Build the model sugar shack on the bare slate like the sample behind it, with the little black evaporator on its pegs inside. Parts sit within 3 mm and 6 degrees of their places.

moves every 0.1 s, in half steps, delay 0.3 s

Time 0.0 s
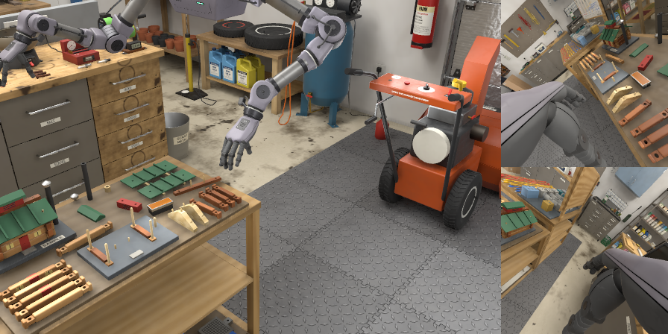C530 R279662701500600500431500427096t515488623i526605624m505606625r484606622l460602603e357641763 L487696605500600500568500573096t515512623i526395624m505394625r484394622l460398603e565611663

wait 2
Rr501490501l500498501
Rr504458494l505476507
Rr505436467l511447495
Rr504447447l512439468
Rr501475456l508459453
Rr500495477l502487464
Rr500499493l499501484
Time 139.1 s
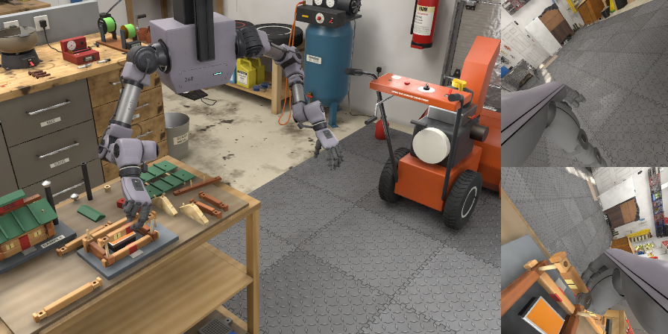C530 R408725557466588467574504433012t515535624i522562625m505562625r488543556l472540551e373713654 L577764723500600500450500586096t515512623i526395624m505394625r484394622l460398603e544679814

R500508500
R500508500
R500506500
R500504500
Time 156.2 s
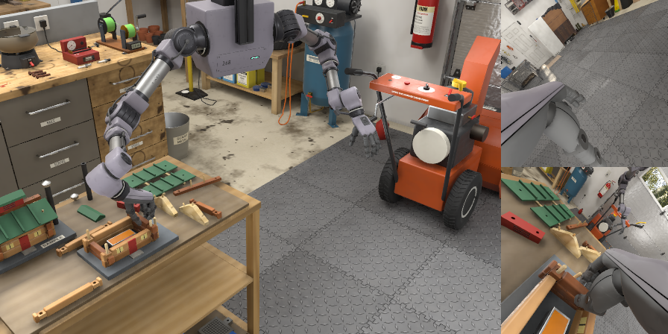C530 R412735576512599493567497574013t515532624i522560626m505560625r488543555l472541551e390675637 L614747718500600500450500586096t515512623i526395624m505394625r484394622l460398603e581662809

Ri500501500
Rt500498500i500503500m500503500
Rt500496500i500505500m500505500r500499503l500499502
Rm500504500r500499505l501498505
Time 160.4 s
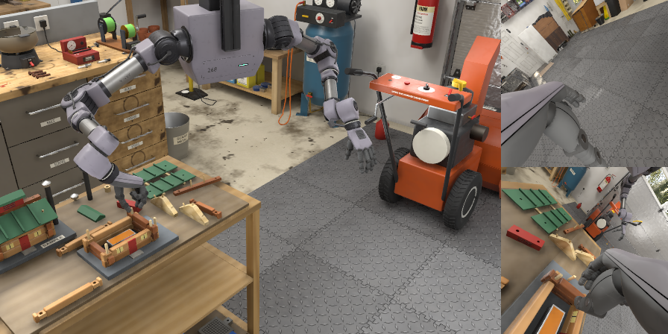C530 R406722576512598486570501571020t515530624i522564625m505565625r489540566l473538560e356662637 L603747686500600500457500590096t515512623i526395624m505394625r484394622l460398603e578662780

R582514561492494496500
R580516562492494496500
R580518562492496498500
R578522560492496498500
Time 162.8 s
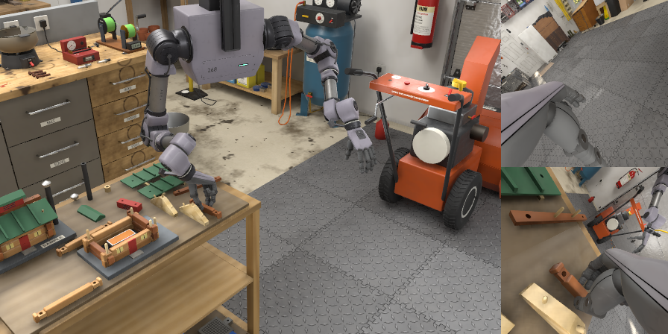C530 R458747614520593470562512578021t515529624i522565625m505565625r489540566l473538560e407710681 L603747686500600500457500590096t515512623i526395624m505394625r484394622l460398603e578662780

Rt500502500m500499500
Rt500505500i500496500m500495500
hold
Rt500504500m500495500
Rt500506498m500497498
Rt502521493i499491497m500491496r500500498l500500498
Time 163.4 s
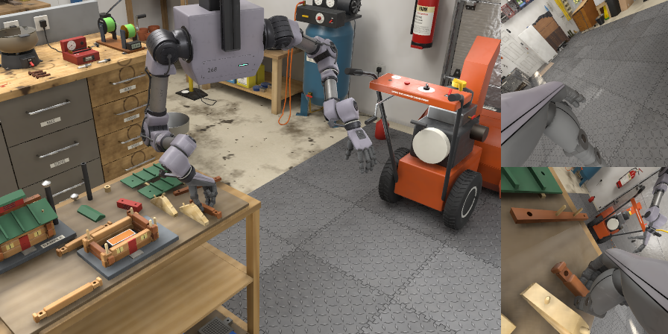C530 R458748614520593470562512578019t515530624i522564625m505563625r489540566l473538560e407710681 L603747686500600500457500590096t515512623i526395624m505394625r484394622l460398603e578662780

R500496500t504533485i499485494m500485492r500500497
R500480500t505537481i498481492m500482491l500500497
R498460498t505537481i498480492m500481490r500500497
R494436494t505536482r500500497l500500498
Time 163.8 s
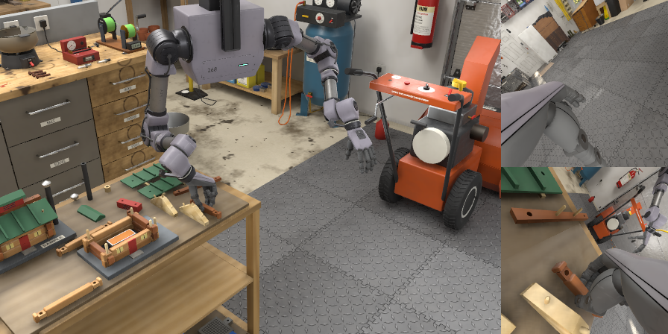C530 R458748614520593470562512578014t515533624i522562625m505561625r489540566l473538560e407710681 L603747686500600500457500590096t515512623i526395624m505394625r484394622l460398603e578662780

R490424488t505535482l500500498
R473426473r500500497l500500498
R457438457
R436456440502500498500r500501497l500501498
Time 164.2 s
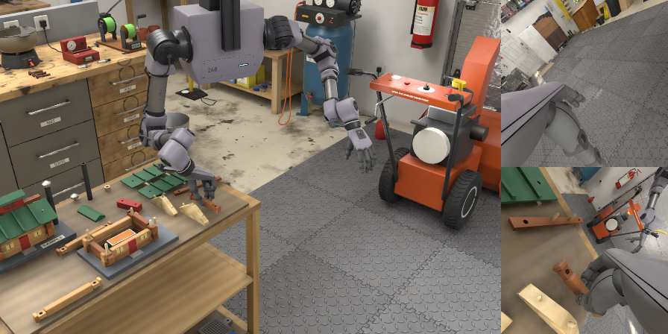C530 R457740614520593470562512578012t515535624i522562625m505561625r489540562l473538557e405709678 L603747686500600500457500590096t515512623i526395624m505394625r484394622l460398603e578662780

R424472430504500496500
R418480425
R416486423502502496500r500501498l500501498
R416488423502504496500
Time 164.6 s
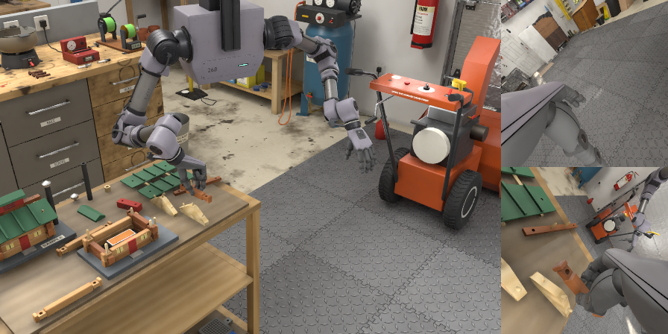C530 R451728607520593470561512578012t515535623i522562625m505561625r489540559l473538555e380698661 L603747686500600500457500590096t515512623i526395624m505394625r484394622l460398603e578661779

R414486425502504498500
R416486425
R416486425502502498500r500501500l500501499
R418488427502504498500
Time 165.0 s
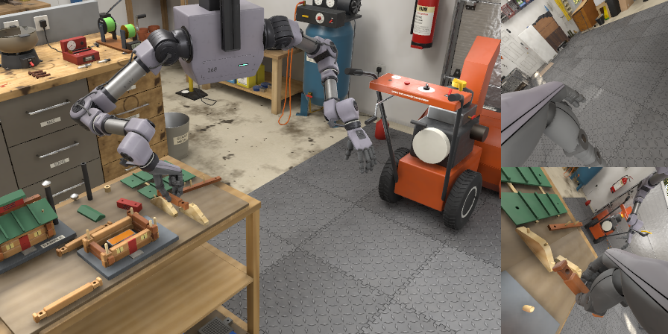C530 R431724590522594472563508577012t515535623i522562625m505561625r488542556l472539552e357671644 L603747686500600500457500590096t515512623i526395624m505394625r484394622l460398603e578661780

R414490427
R416492427500502500500
R418496427502504500500
R420502429
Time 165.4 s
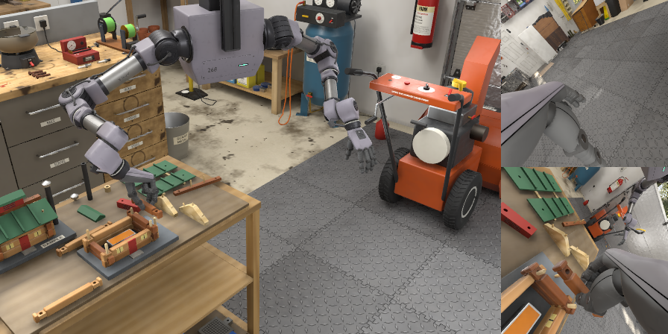C530 R413721574522594473565506576012t515535623i522562625m505561625r488543556l472540551e354660637 L603747686500600500457500590096t515512623i526395624m505394625r484394622l460398603e578661780

R424506434500504502500
R434512444500504502500
R449518456
R467524469502502502500
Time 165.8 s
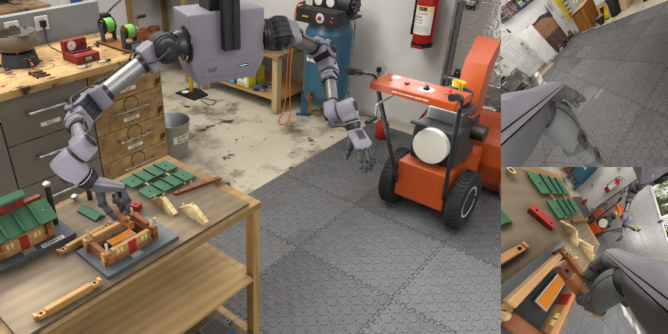C530 R395719558523594474566505575012t515535623i522562625m505561625r488543556l472540551e362665630 L603747686500600500457500590096t515512623i526395624m505394625r484394622l460398603e578662780

R481524481
R492518490
R498510498
hold
